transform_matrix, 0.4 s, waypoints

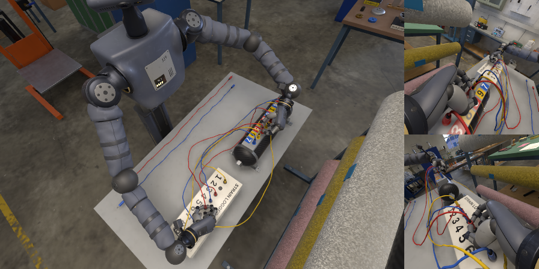R 501 -245 91, -54 61 -58, 74 67 1, 0, tips 20 36 107, 19 57 109, 6 45 63, -10 43 56, -22 42 51. L 511 161 186, -51 -65 -57, -78 62 -1, 0, tips 18 -36 106, 19 -57 109, 6 -45 62, -10 -43 56, -22 -42 51. Base. Camera 661 -359 978, -38 37 -85, 78 63 -8
right matrix: -0.389 0.745 -0.542 0.501 0.424 0.667 0.612 -0.245 0.818 0.008 -0.576 0.091; gripper: 0.000; thumb: 0.020 0.036 0.107; index: 0.019 0.057 0.109; middle: 0.006 0.045 0.063; ring: -0.010 0.043 0.056; little: -0.022 0.042 0.051
left matrix: -0.358 -0.785 -0.506 0.511 -0.444 0.620 -0.647 0.161 0.821 -0.007 -0.570 0.186; gripper: 0.000; thumb: 0.018 -0.036 0.106; index: 0.019 -0.057 0.109; middle: 0.006 -0.045 0.062; ring: -0.010 -0.043 0.056; little: -0.022 -0.042 0.051
base: 0.000 0.000 0.000

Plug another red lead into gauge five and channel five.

right matrix: -0.386 0.745 -0.544 0.501 0.429 0.667 0.609 -0.247 0.817 0.002 -0.577 0.086; thumb: 0.021 0.058 0.092; index: 0.023 0.035 0.093; ring: -0.010 0.043 0.055
left matrix: -0.356 -0.788 -0.503 0.513 -0.451 0.616 -0.646 0.164 0.819 -0.003 -0.574 0.180; thumb: 0.020 -0.058 0.092; index: 0.023 -0.035 0.093; ring: -0.010 -0.043 0.055; little: -0.021 -0.042 0.051
